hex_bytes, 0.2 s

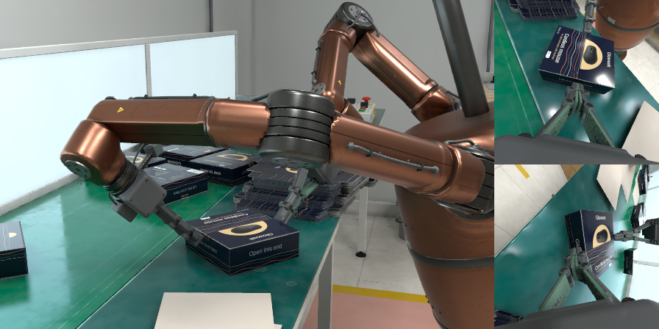R 75 411 1181, -53 67 -52, -48 -74 -46, 0. L -107 405 1057, 59 71 39, 54 1 -84, 0. Camera 1244, 0 24 97, 100 1 0

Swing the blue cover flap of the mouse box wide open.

8047FB817800800800FF77F87FE8127E680D7F4FFF
